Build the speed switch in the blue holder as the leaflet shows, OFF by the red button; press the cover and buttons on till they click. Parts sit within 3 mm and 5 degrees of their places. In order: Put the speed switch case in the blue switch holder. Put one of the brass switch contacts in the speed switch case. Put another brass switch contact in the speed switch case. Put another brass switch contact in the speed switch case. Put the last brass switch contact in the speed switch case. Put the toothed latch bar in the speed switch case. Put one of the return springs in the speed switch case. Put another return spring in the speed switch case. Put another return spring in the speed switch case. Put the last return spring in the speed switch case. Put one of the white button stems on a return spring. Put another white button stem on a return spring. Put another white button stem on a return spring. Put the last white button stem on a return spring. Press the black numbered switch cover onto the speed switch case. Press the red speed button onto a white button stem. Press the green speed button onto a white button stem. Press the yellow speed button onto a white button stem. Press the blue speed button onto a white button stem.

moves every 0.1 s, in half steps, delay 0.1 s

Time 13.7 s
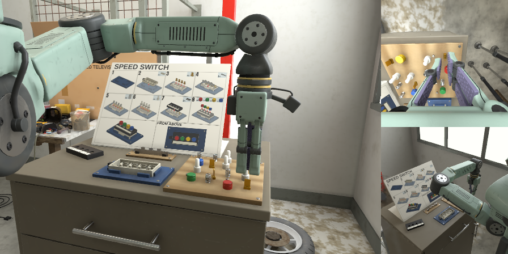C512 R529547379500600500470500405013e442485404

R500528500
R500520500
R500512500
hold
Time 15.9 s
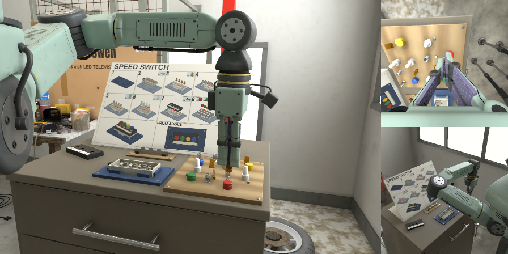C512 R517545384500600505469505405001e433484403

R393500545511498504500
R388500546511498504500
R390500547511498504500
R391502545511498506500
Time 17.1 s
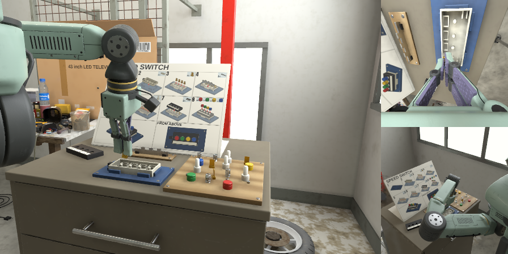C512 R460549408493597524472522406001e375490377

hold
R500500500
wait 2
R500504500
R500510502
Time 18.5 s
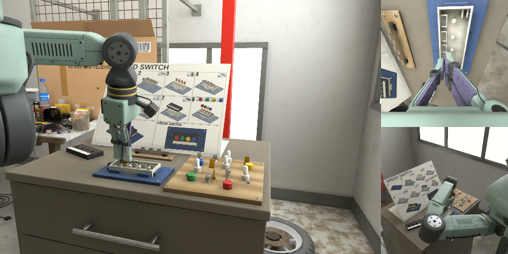C512 R459552409495598518472516405001e374493378

R498504508475500493500
R499504506479500492500
R499502504489500496500
hold
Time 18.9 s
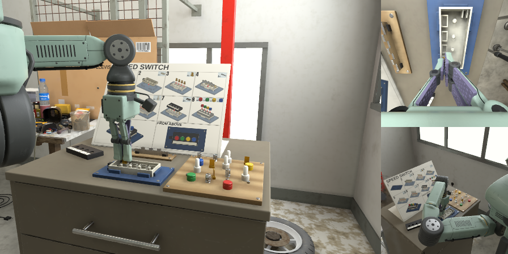C512 R459553410500600501473501404001e374498379

R500500500500500500500
R500500500
R500500500500500500510
R502500502500500500506
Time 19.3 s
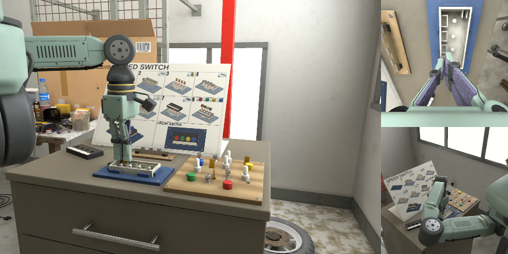C512 R459553410500600500473500404001e374498379

hold
R500500500
hold
hold
hold
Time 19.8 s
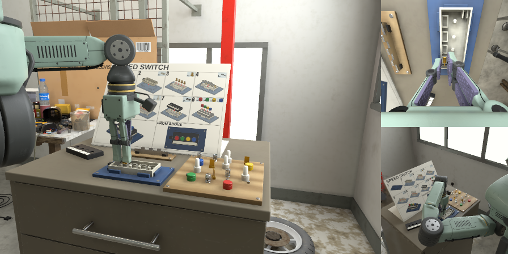C512 R459553410500600500473500404012e374498379

R500490500
R500480500
R506468499
R516462499
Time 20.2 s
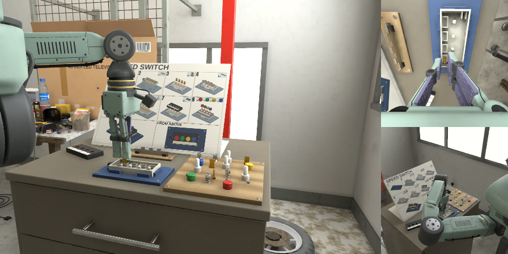C512 R459551410500600501473501404012e374497379

R539468500
R564482499500498500500
R590494498
R609500496500498500500
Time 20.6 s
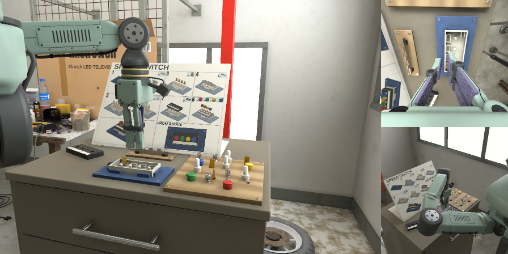C512 R467544410500600500473500404012e381493384

R619500496500498500500
R617500498500496500500
R617500496
R609502496500498498500
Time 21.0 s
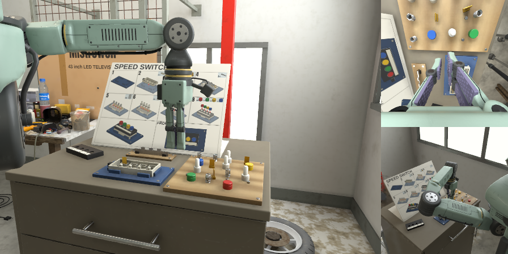C512 R495544409499600500475499403012e403488397

R588504498
R564508499502498498500
R537512499
R514514501
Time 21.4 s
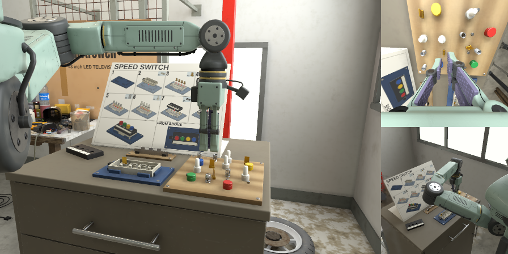C512 R513546408499600500477500403012e422487403

R504510501
R500504500
hold
hold
R498514500500502500500
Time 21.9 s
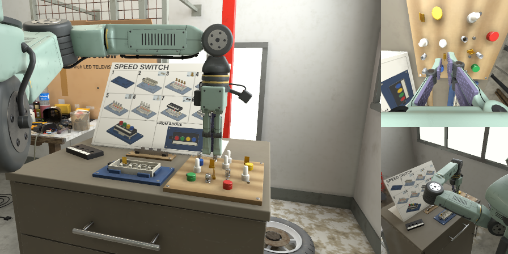C512 R514547408500600500477500403012e423488404

R498528500498504500500
R498530500
R500522500500502500500
R500510500
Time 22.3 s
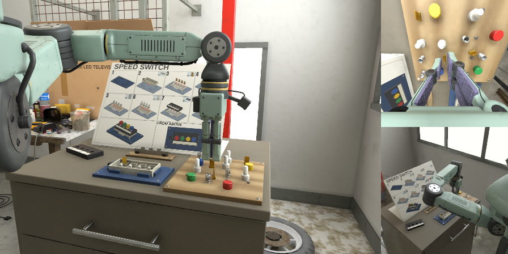C512 R513551408500600500475500403012e423491405

R500504500
hold
hold
R500500500500500500488
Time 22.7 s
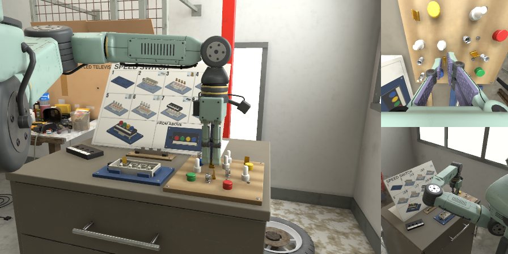C512 R513553408500600500474500403012e423491405

hold
hold
hold
hold
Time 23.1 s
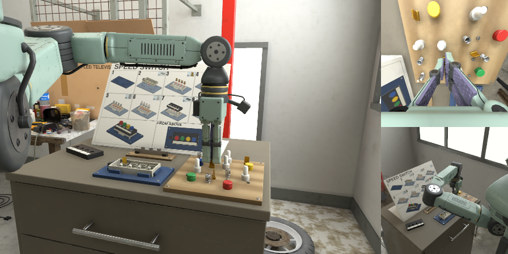C512 R513553408500600500474500403001e423492405

hold
hold
hold
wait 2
R498490500
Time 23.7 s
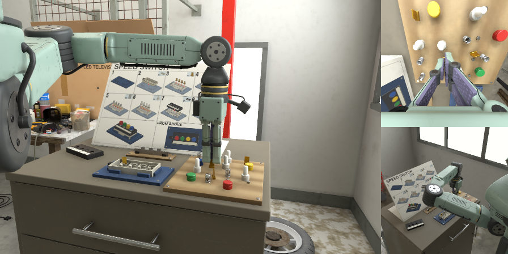C512 R513553408500600500474500403001e423492405

R494480501
R478468499504500501500
R457462499508500502500
R429470498509500504500
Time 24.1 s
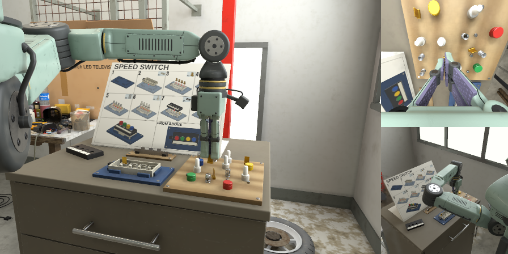C512 R511549408500600501474501403001e421489404

R407484497511502506500
R393494496515502505500
R387498495517500506500
R387500495515500507500e402498443
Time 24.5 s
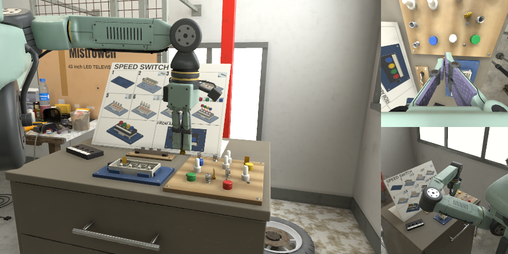C512 R492545408497599511473510404001e403484396

R393502496515502507500e410506441
R415512497511502506500
R439520498507500504500
R467522499504500503500
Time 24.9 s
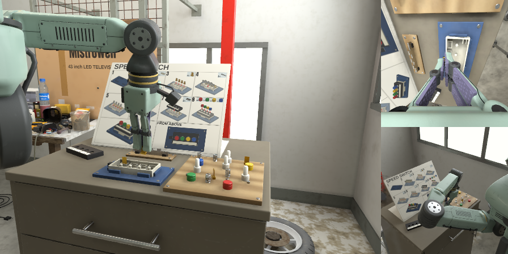C512 R470546407494597522472520406001e383485384

R488518500502500502500
R496510499
hold
hold
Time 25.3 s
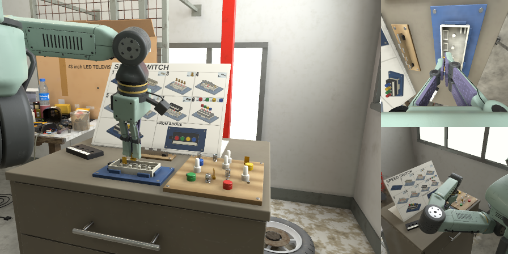C512 R465549407493597524472521406001e380487381

hold
R500504500
R500508500
R500510500
R500508500
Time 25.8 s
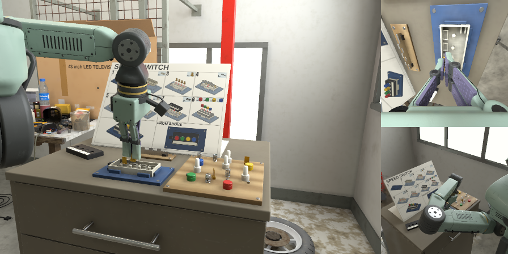C512 R465550407493597524472521406001e380487381

R500506500
R503506496
R503506496498500498500
R502504500491500496500
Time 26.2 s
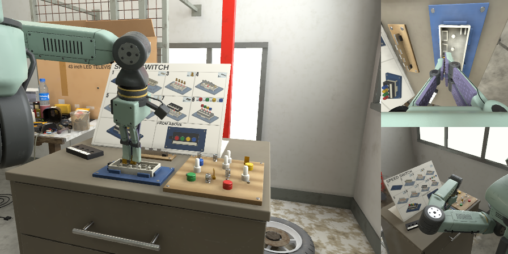C512 R465552407493597524472521406001e380488382

R499502504483500494500
R499504506477500493500
R498504508475500493500
R498504508475500493500
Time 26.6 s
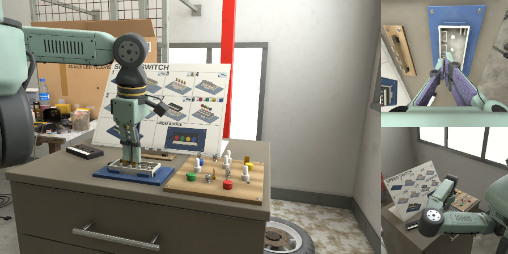C512 R465553407496599513473512405001e379491382

R499504506483500494500
R500502502493500496500
R500500500
hold
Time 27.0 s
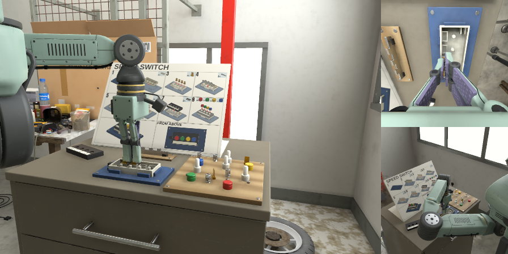C512 R465553408500600500473500404001e378496383

hold
R500500500500500500510
R500500500500500500506
hold
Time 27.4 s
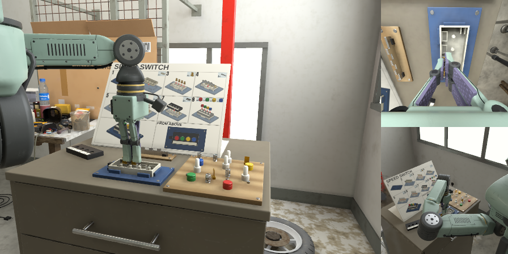C512 R465553408500600500473500404004e378496383

hold
hold
hold
R500490500
R502480500
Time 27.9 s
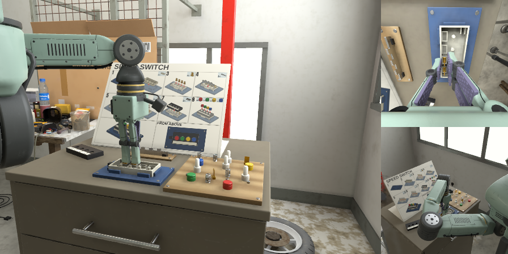C512 R465553408500600500473500404012e378496383

R506472501
R516468501
R540478504
R566490508
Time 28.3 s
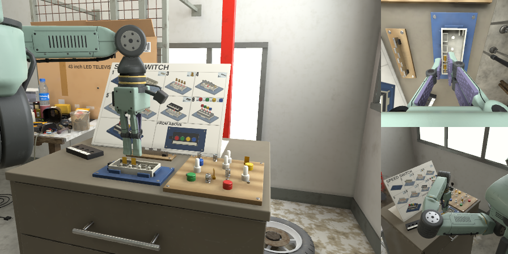C512 R467548409500600500473500404012e380493383

R590498509
R608500510
R616500510
R622500511
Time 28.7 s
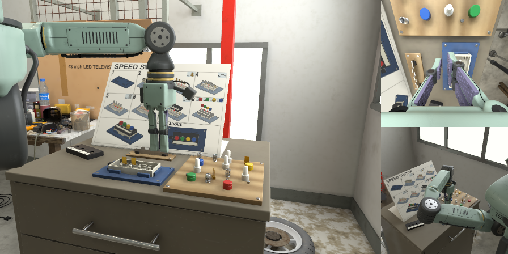C512 R485546410500600499473499404012e396490394

R620500511
R620500511
R618500512
R618500512502498498500
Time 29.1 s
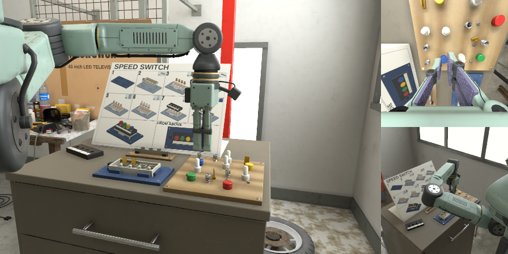C512 R511546413500600499473499404012e422488403

R596500510
R576500508
R550500506
R524502503
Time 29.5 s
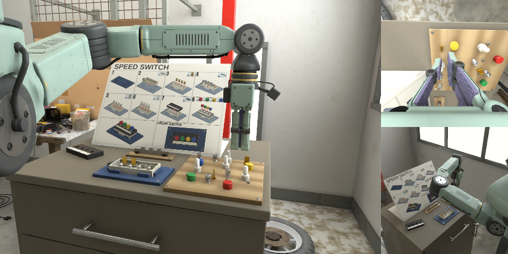C512 R532546414499600499474499404012e444489405

R508504502
R502506500
hold
R498502502
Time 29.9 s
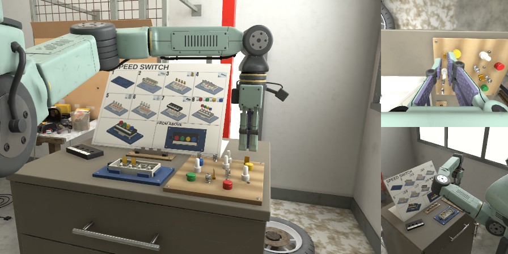C512 R537547415500600500474500404012e447490405

hold
hold
R500516500500504500500
R498530500500506500500
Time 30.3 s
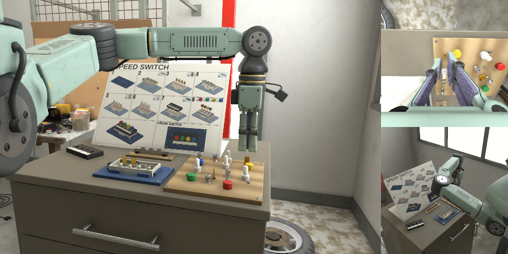C512 R536547415500600500474500404012e446490405

R500530500
R500520500
R500510500
hold
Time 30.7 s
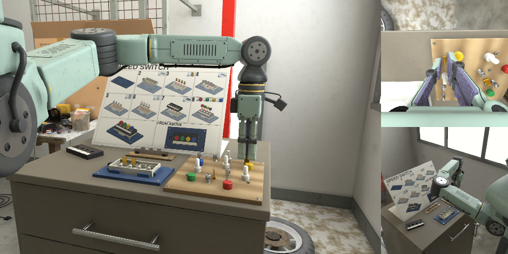C512 R536553415500600500471500404012e446492406

hold
R500500500500500500488
hold
hold
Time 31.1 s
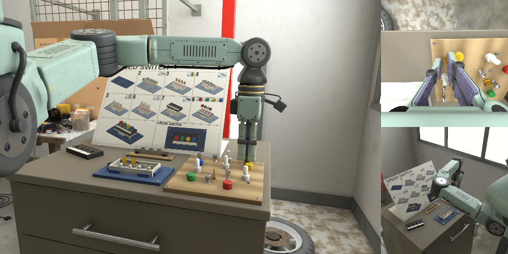C512 R536553415500600500471500404012e446493406

hold
hold
hold
R498490500
